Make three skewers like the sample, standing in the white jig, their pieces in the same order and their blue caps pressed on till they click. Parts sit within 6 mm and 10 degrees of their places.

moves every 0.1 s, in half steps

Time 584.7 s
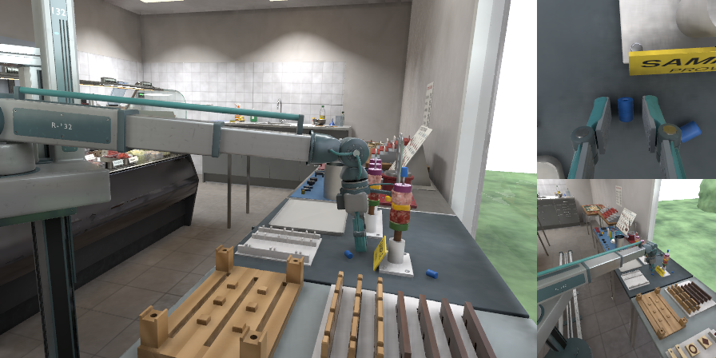C512 R557586463517598495470500405030e523529466

hold
hold
hold
hold
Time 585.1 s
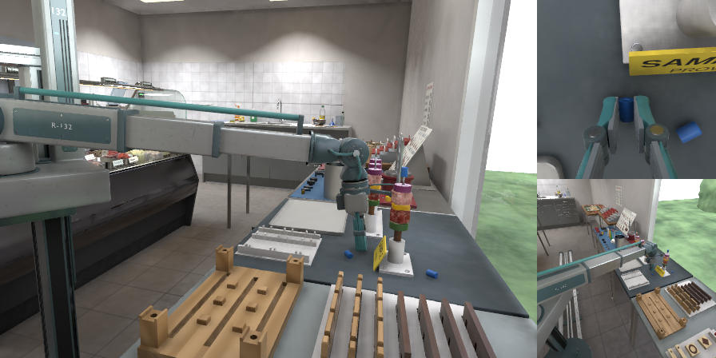C512 R557587463517598495470500405014e523529466

hold
hold
hold
R498474502
R489450507502502502500
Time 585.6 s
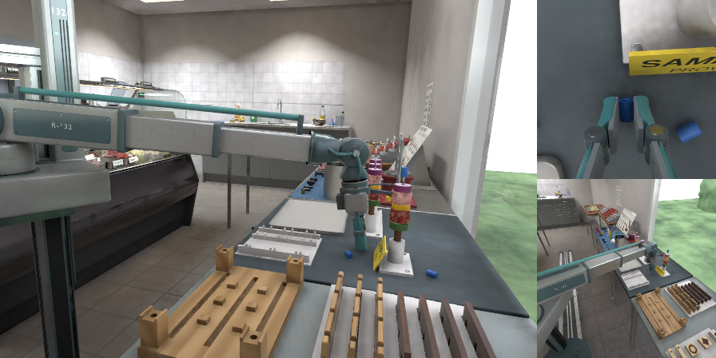C512 R557587463517598495470500405013e523528466

R458432522503508508500
R426432540506518515500
R408436554509526521500
R407442557512532528500
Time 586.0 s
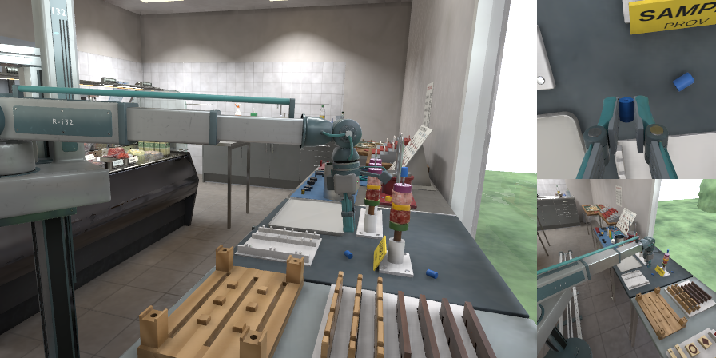C512 R547575468510599496462500407013e517518470

R428446552514536530500
R449450545518538533500
R473454535520538531500
R494458525520538529500
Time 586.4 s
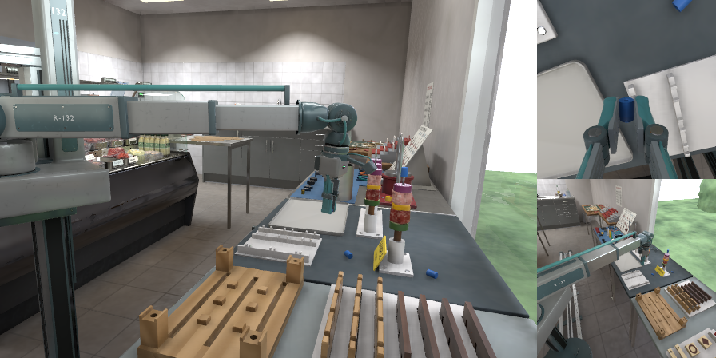C512 R537566476493600505444500417013e516510472

R509462520522538527500
R522464515522538527500
R526464514525538526500
R528464514527538524500
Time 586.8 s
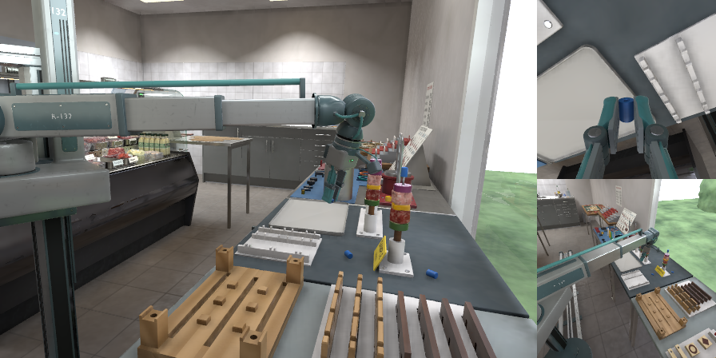C512 R539561479482597519429500430013e526507467

R529464512527538522500
R531464512527538520500
R531464512530536518500
R531464512530536516500
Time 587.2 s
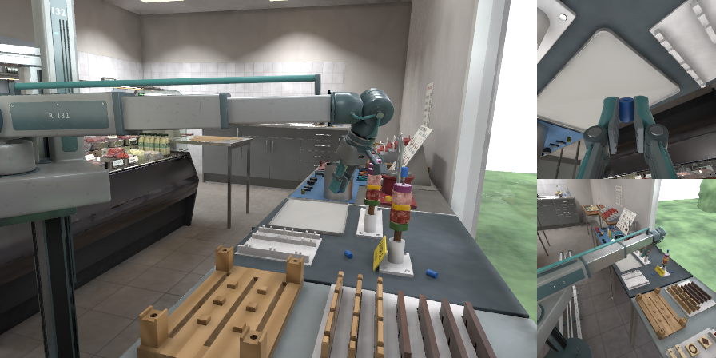C512 R545554482476588540414500449013e533505460

R531464512532538515500
R530464514532538515500
R530464514533538513500
R533464513533538511500
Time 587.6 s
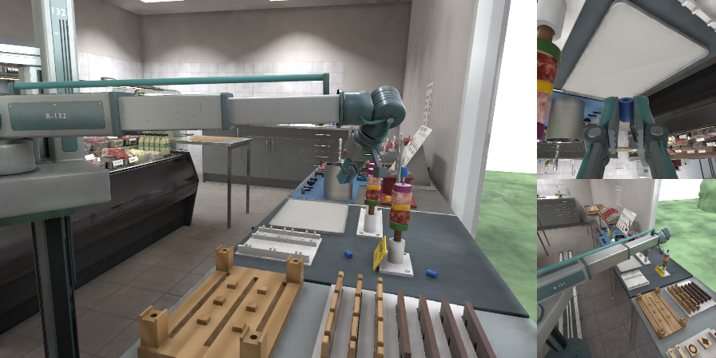C512 R550548484480577560405500469013e536505451

R533464513533538507500
R533464513534538505500
R533464511536538503500
R533464511536538503500
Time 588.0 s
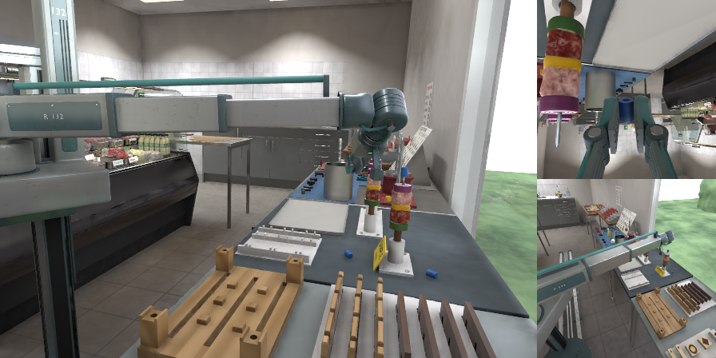C512 R555542486492564577401500490013e535507445

R533464511536538501500
R533462511535538499500
R533462511535538497500
R533464511533538495500
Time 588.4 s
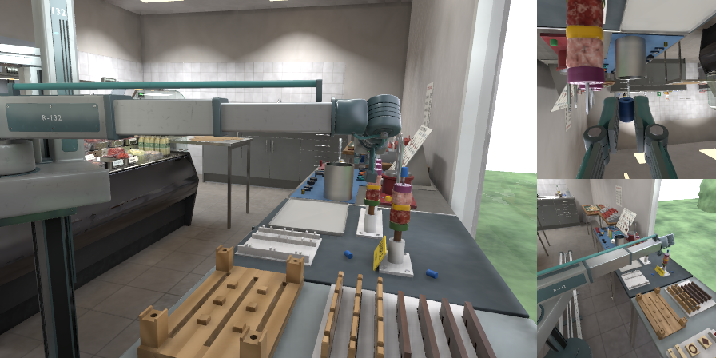C512 R561536488510547588401500511013e530510441

R533464511533538493500
R533464511534538491500
R533464511534538491500
R531468508530536490500
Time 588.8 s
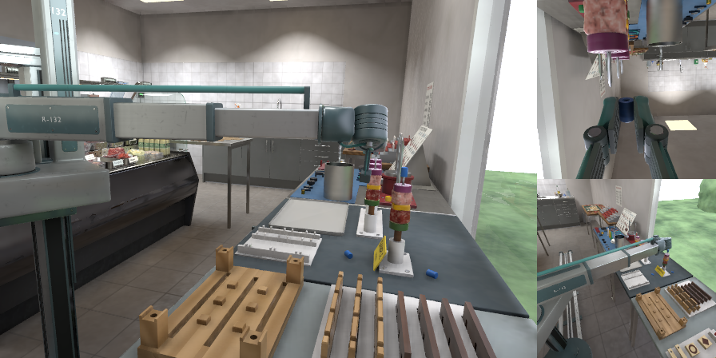C512 R566530490531529591405500533013e524514441

R523488505523528491500
R516510502515518494500
R508518501
R504514501502504498500
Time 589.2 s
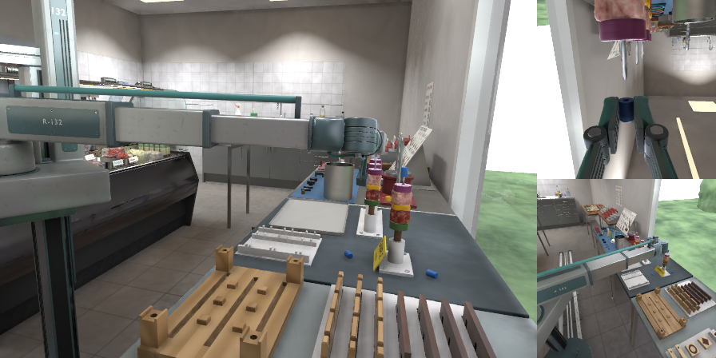C512 R569529490543518588410500544013e520519443

hold
hold
hold
R500512500
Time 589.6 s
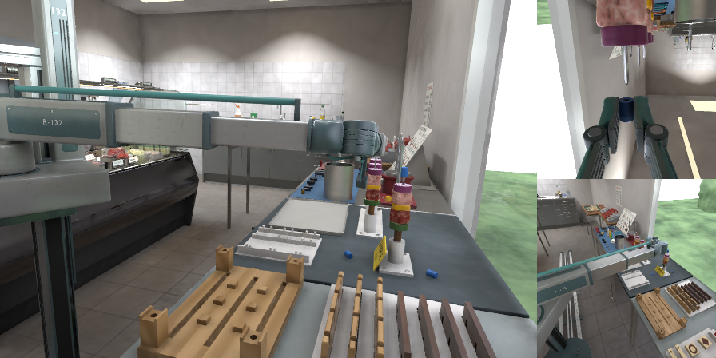C512 R570530490544518588411500545013e520520443

R500522502
R500532502
R500536500
R500538500
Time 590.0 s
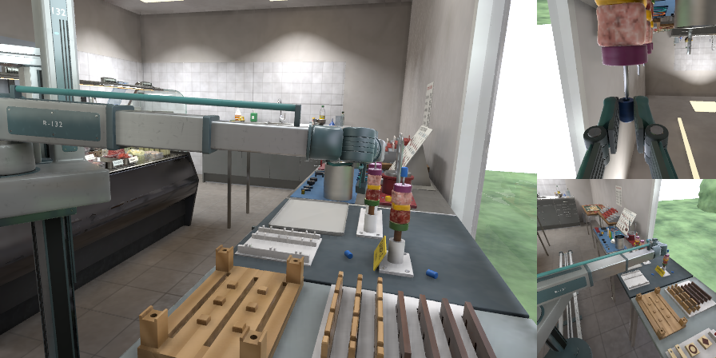C512 R570535491544518588411500545013e520524443

R500536500
R500524500
R500514500500500500500
R502504500
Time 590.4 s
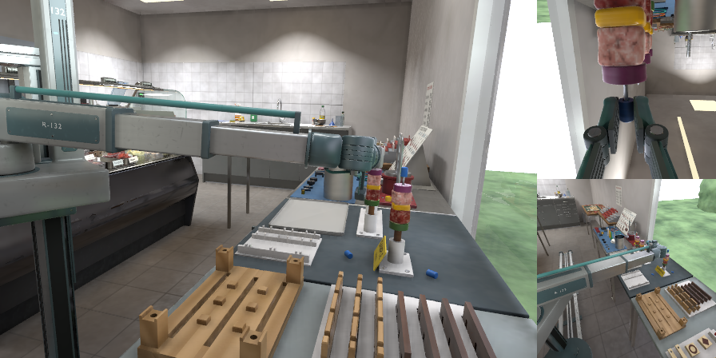C512 R569537490544516588411500545013e520527443

R504494501
R502488500
R502482500
R500482500
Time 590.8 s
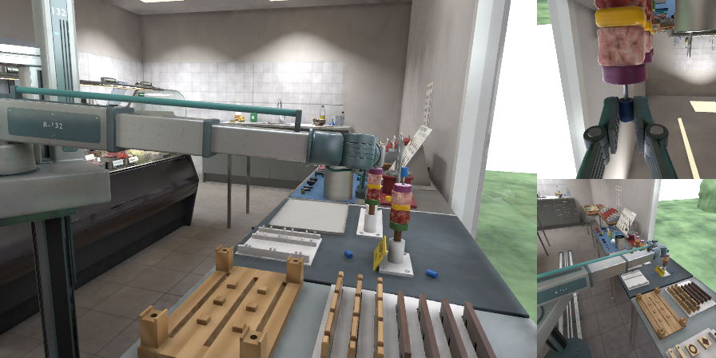C512 R570536491544517588411500545013e520525443

hold
hold
hold
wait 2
R500508500
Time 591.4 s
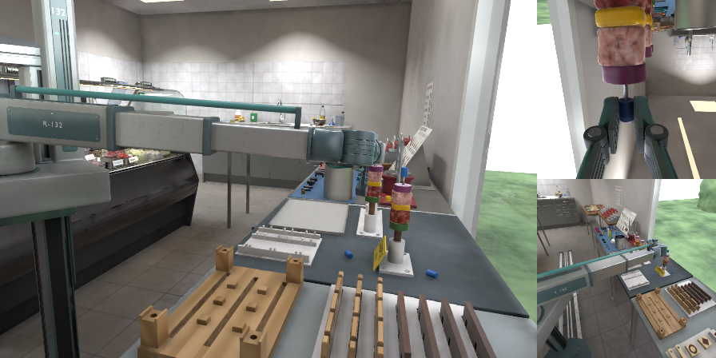C512 R570535491544517588411500545013e520524443

R500516500500500500517
hold
R500508500
hold
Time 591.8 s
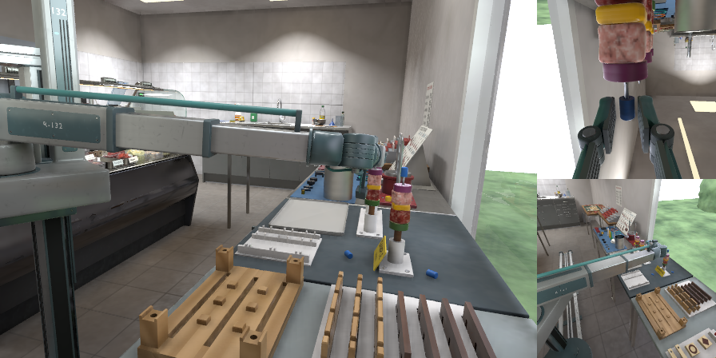C512 R570537491544517588411500545021e520526443

hold
hold
hold
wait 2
R489498478
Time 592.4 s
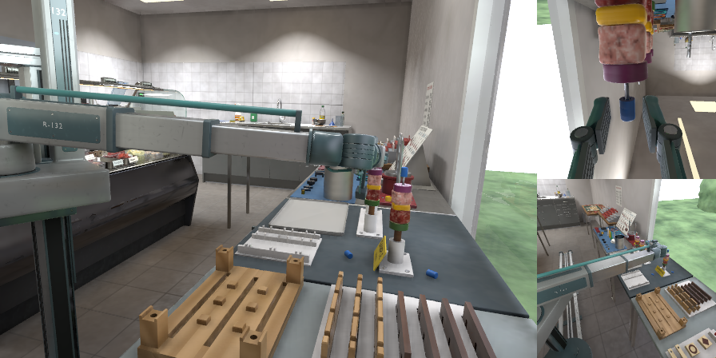C512 R570537491544517588411500545030e520526443

R476494454
R459496421496498501500
R451502406489494505500
R454522415480486509500
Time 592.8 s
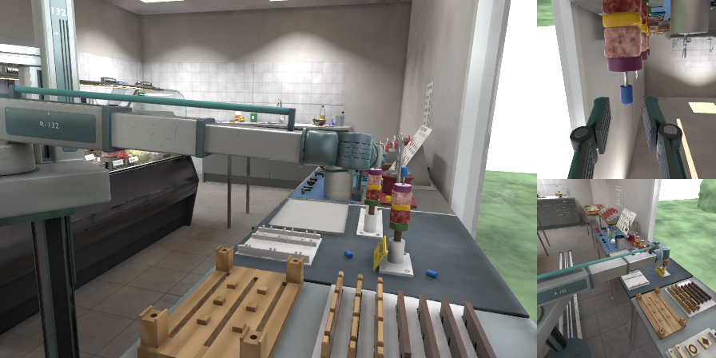C512 R565537482544518588410500544030e515524434

R465540436470480512500
R474554456464474515500
R477558464462474515500
R477560464460474514500
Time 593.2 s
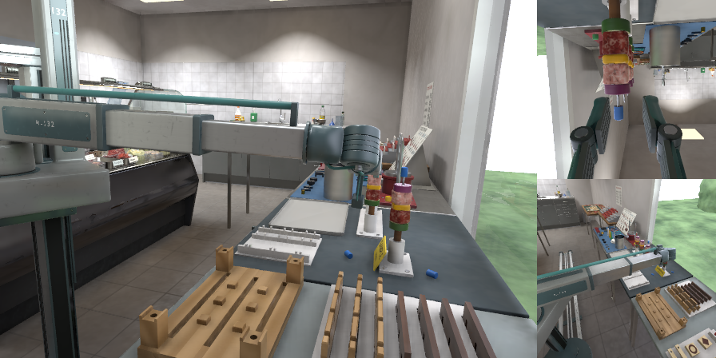C512 R559544471530538587405500532030e517521427

R477560464460474512500
R479560465458472510500
R479558465458472508500
R479558465457472506500
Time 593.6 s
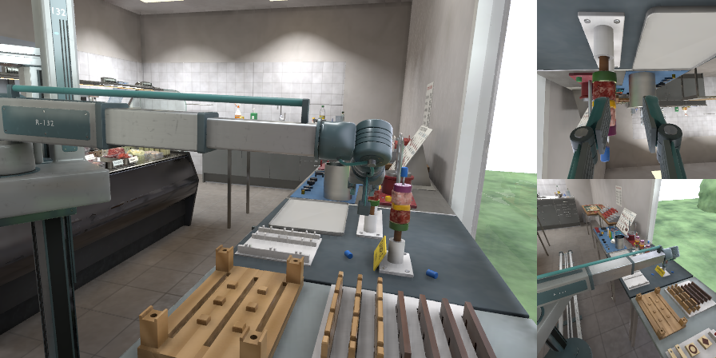C512 R555554465514559579402500517030e523520425

R479558465457474506500
R479558465457474504500
R479558465457474502500
R479558465458474500500
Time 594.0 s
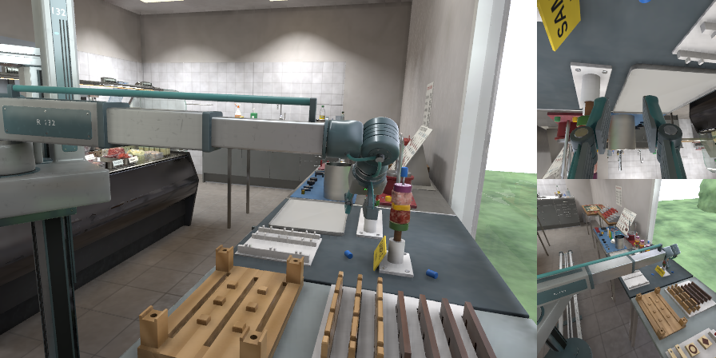C512 R552563460503575566400500504030e526520428

R479558465458474500500
R481556465458474498500
R482552467462476497500
R486542474468480495500
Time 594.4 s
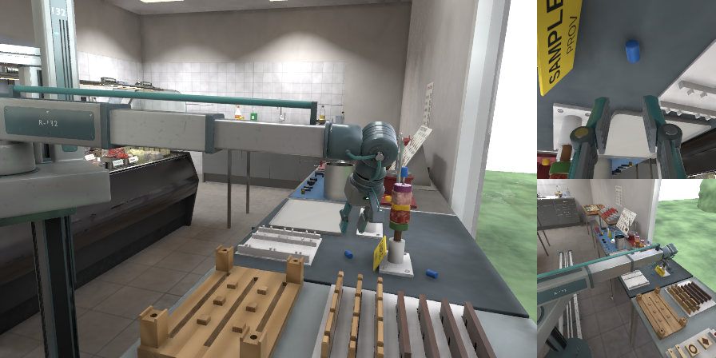C512 R548573453494590544401500488030e527521433

R489530480476486497500
R493518489486492498500
hold
hold
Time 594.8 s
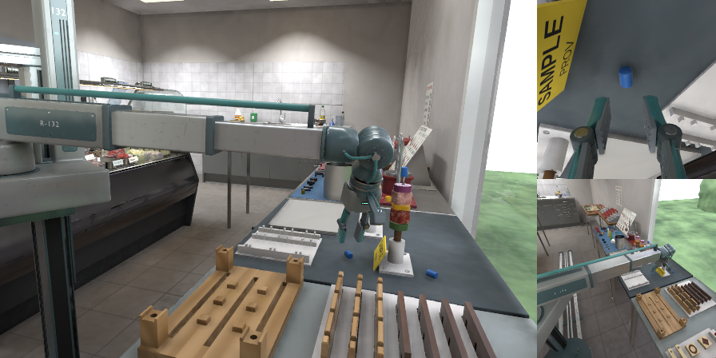C512 R547577451493594534402500481030e526523435

hold
hold
R500520500500498500500
R500540500500494500500
R500552500
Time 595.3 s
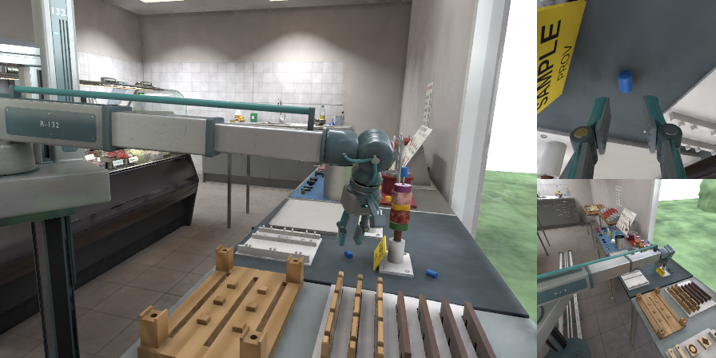C512 R547579451493594534402500481030e526525436

R500548500500494500500
R498534500
hold
hold
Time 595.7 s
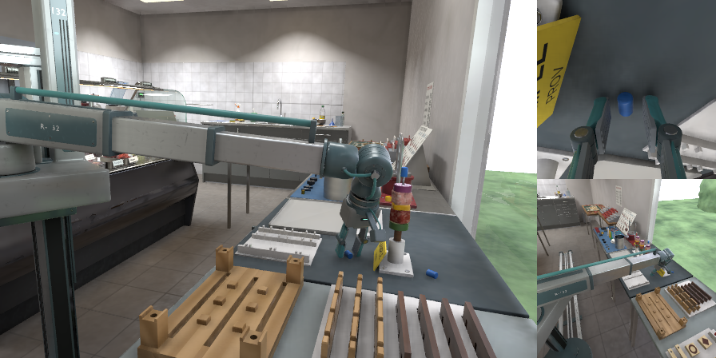C512 R547586451492594534403500478030e527531436

R500500498500500500470
hold
hold
hold
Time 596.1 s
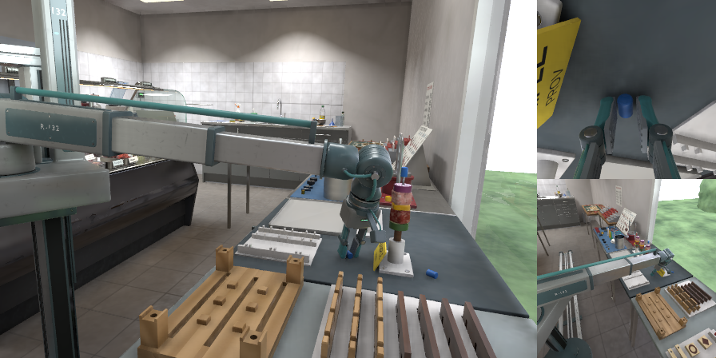C512 R547586451492594534403500478014e527531435

hold
hold
hold
hold
R500476502
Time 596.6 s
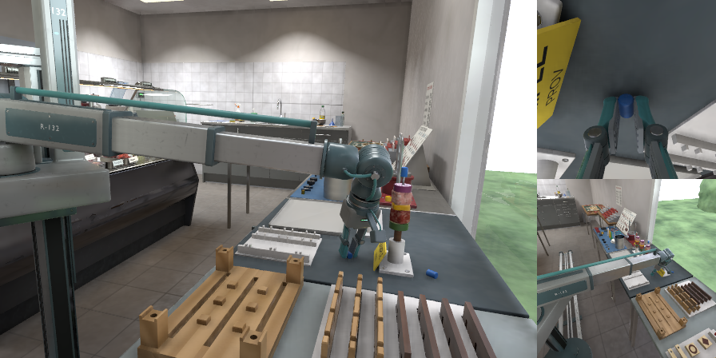C512 R547586451492594534403500478013e527531435

R501452506496498499500
R502430531486496496500
R504426557475492492500
R505426581465488491500
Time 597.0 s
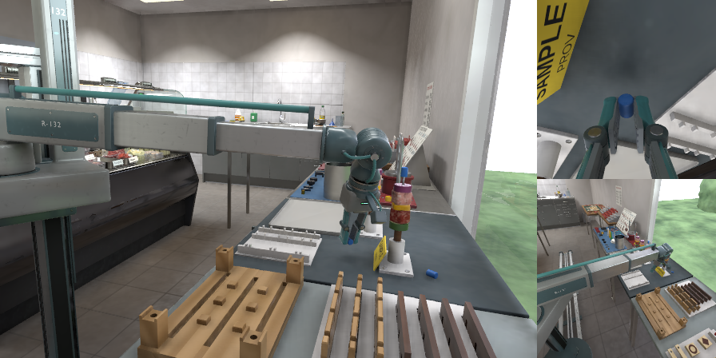C512 R547577454493596528403500476013e526522442

R507426596459486488500
R506428600458484486500
R506428600458484486500
R506428600458484484500
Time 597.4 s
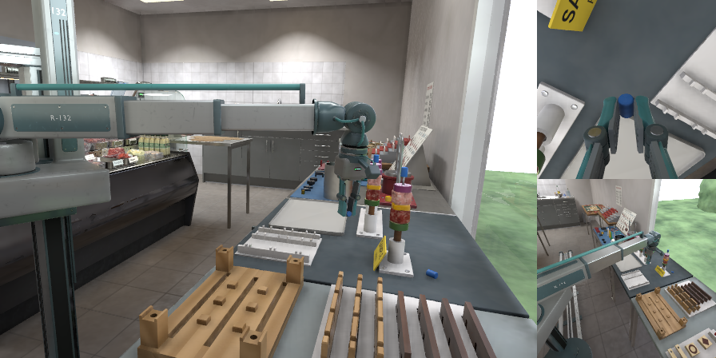C512 R548565470499600504405500467013e524509468

R508430600458484484500
R510430600458486482500
R512432601458486482500
R518434600458486480500
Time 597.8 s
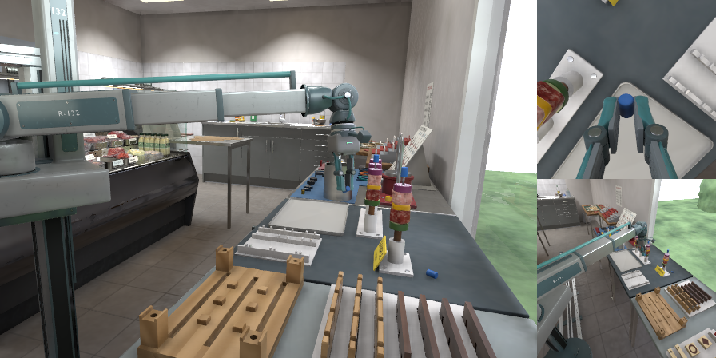C512 R550553487509598480409500459013e520500494

R524438598458484480500
R531444595458484480500
R537448592461484478500
R546452589461484476500
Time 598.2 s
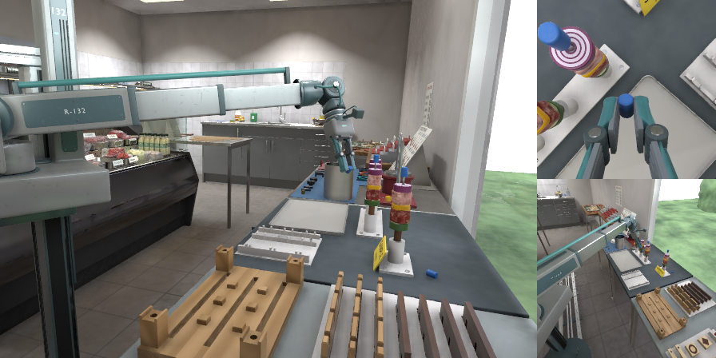C512 R554544503522589459413500451013e518496519

R552456588461484476500
R558462589461484476500
R564466588461486474500
R565466586463486473500
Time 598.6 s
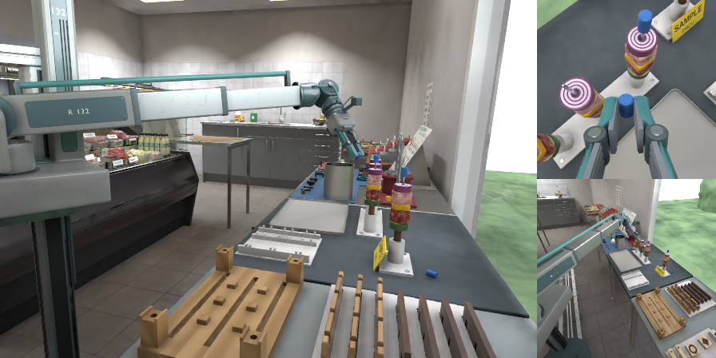C512 R563537517538574444417500444013e519497540

R567466586463484473500
R565466586463484473500
R565466586464484471500
R563468584466484471500
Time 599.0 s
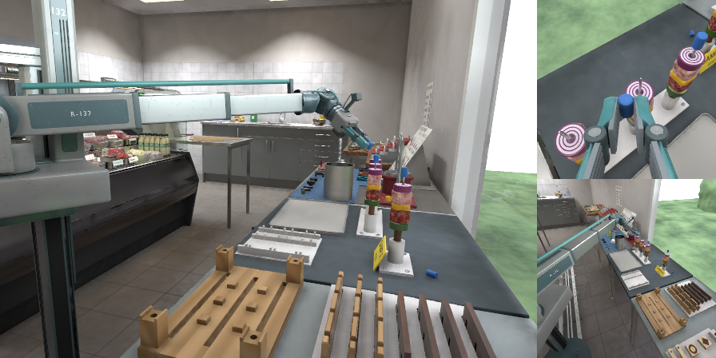C512 R574531532553553434422500437013e522502558

R557474579469486473500
R544494559477490479500
R529512538486492486500
R514518518
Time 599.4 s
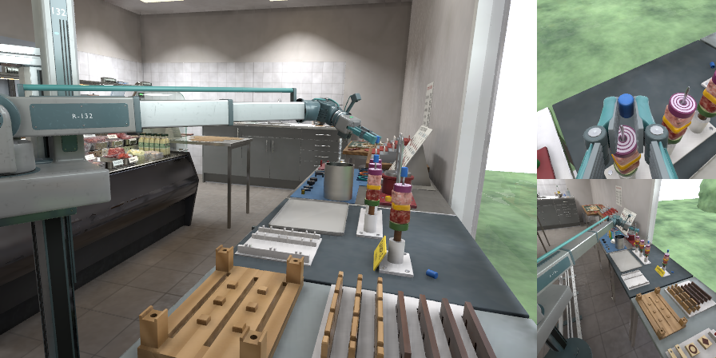C512 R583529542563536431427500432013e525509569

hold
hold
hold
hold
R500510498
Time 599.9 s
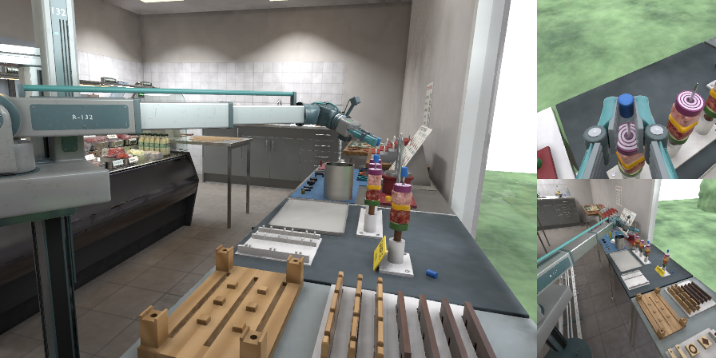C512 R583530543565535432427500431013e525511570

R500520498
R500528498
R500528500
R500528500
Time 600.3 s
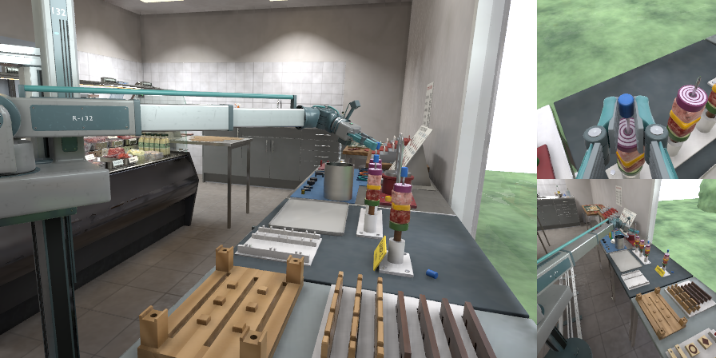C512 R583534543565535432427500431013e525515570

R500530500
R500530500
R500528500
R500522500
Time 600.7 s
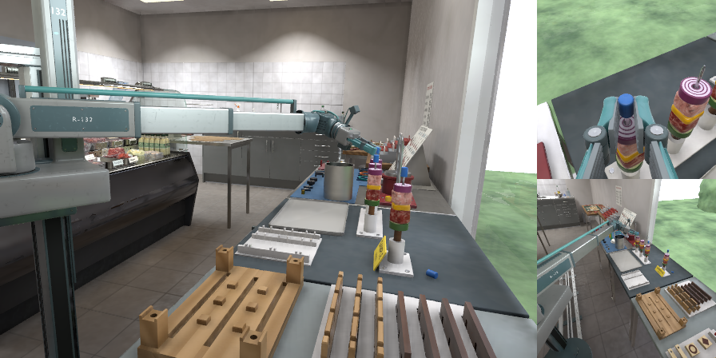C512 R583538543565534432427500431013e525518570

R502518500
R504508501
R504498501
R502490500
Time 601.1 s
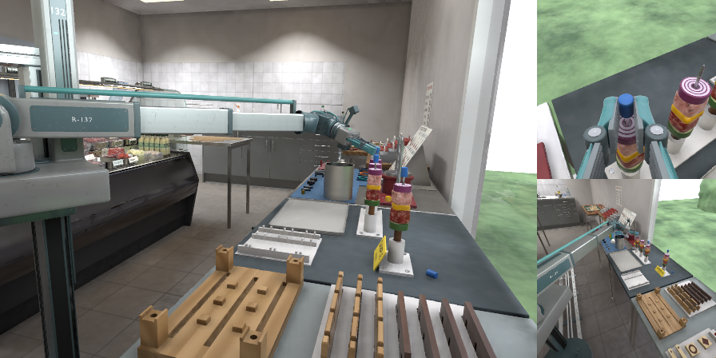C512 R583538543565534432427500431013e525518570

R502482498
hold
hold
R500496500
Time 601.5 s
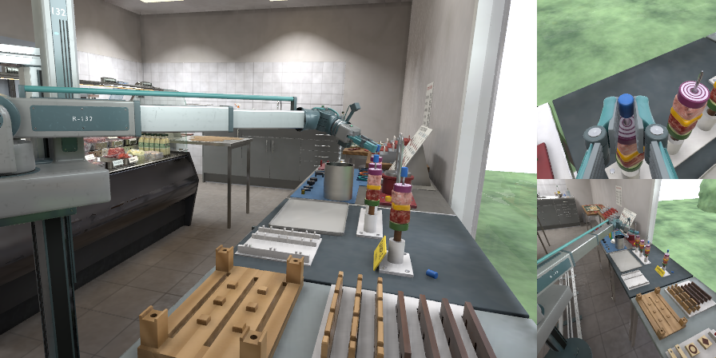C512 R583536543564535432427500431013e525516570

hold
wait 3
R500508500
R500516500500500500517
R500516500
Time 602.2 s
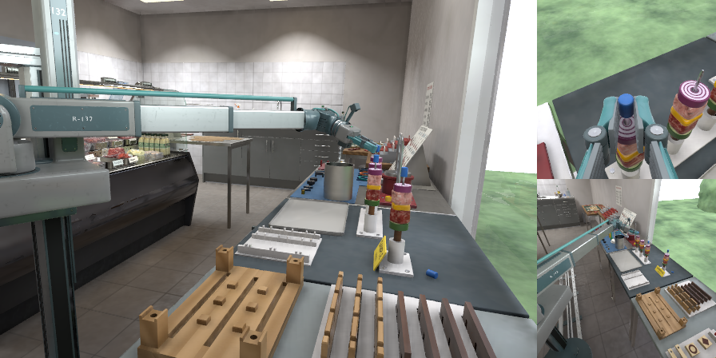C512 R583536543564535432427500431013e525516570

hold
hold
hold
hold
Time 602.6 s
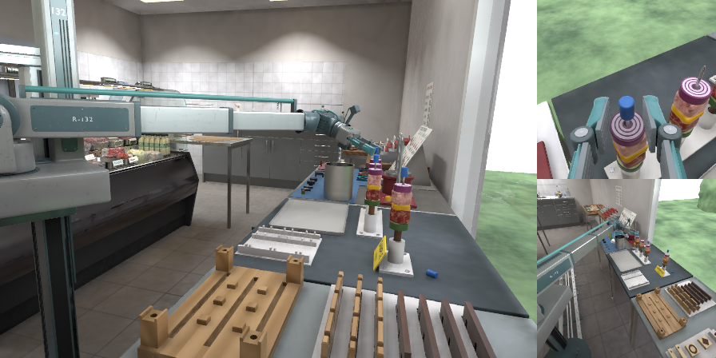C512 R583537543564535432427500431030e525517570

hold
hold
R482492516
R466478525
R462444509504502503500
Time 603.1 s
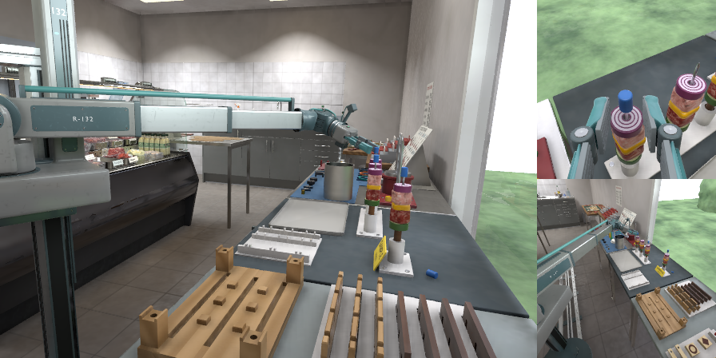C512 R580536545564535432427500431030e523516571

R471414476507502507500
R487398438512502512500
R497396411516502514500
R503406391518504517500
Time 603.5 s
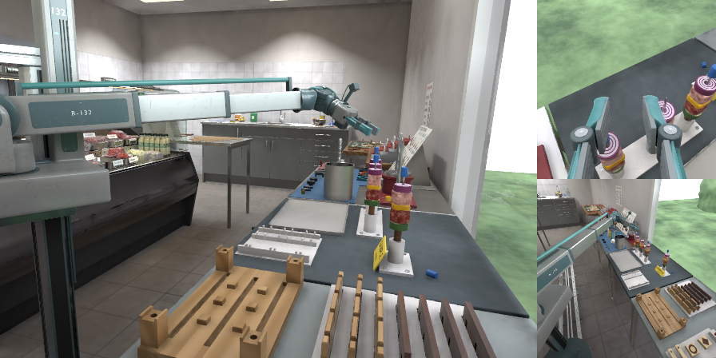C512 R578519535561544434426500432030e521500564

R507422380522504519500
R506444370525504522500
R508464362529504524500
R506486357531506527500
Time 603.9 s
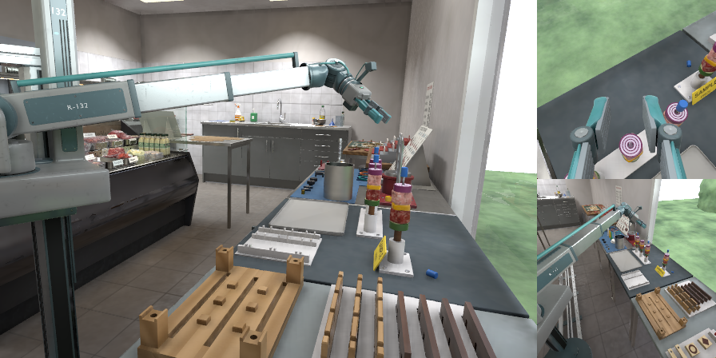C512 R579510514553560440425500434030e525482542

R506504355532506529500
R506516355532506529500
R506520355534506529500
R506520355534506529500
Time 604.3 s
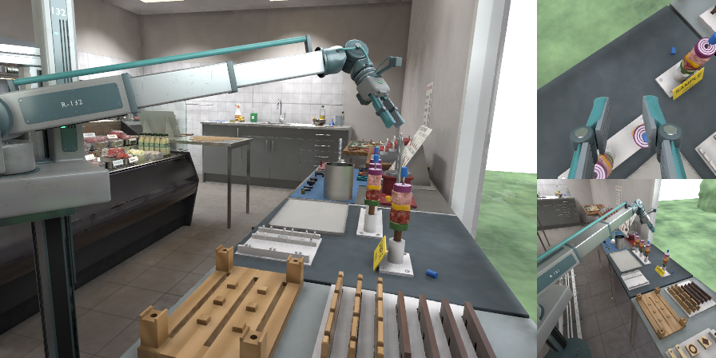C512 R580513490539578452422500437030e533474515

R506520355535506527500
R506520355535506527500
R504520355537506527500
R506520355537506527500
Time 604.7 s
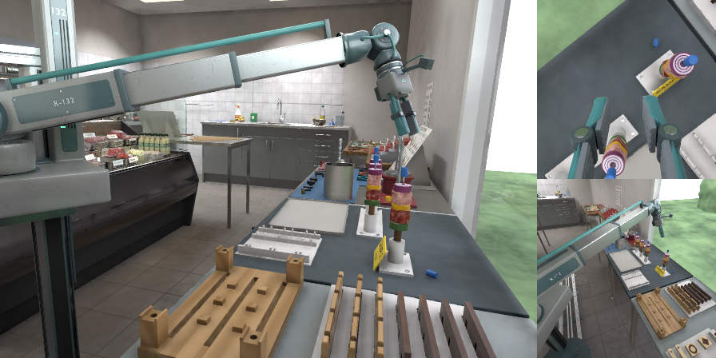C512 R581516466524592468420500440030e542470486

R506522355537506527500
R506530357535506525500
R506542361533506523500
R504562373529504520500
